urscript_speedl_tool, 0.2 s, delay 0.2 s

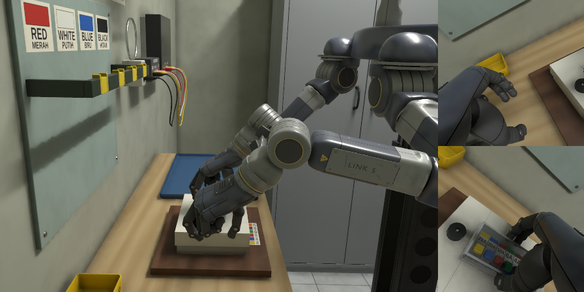R -7 376 849, -5 100 -1, -100 -5 1, 53, tips 15 12 124, 24 79 125, 6 79 125, -11 43 56, -22 42 51. L 0 342 631, 0 97 26, 100 0 -1, 44, tips 15 -17 124, 23 -76 125, 6 -76 125, -10 -40 66, -21 -39 60. Base. Camera 483, 1 26 96, 100 -2 0

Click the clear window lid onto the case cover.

speedl(in_tool([-0.002, -0.002, 0.013, 0.00, 0.00, 0.00]), a=5) # right
rq_move(155) # right
set_thumb([0.000, 0.000, 0.000]) # right
set_index([0.000, 0.000, 0.000]) # right
set_middle([0.000, 0.000, 0.000]) # right
set_ring([0.000, 0.000, 0.000]) # right
set_little([0.000, 0.000, 0.000]) # right
speedl(in_tool([0.000, 0.000, 0.000, 0.00, 0.00, 0.00]), a=5) # left
rq_move(137) # left
set_thumb([0.000, 0.000, 0.000]) # left
set_index([0.000, 0.000, 0.000]) # left
set_middle([0.000, 0.000, 0.000]) # left
set_ring([0.000, 0.000, 0.000]) # left
set_little([0.000, 0.000, 0.000]) # left
set_base([0.000, 0.000, 0.00])
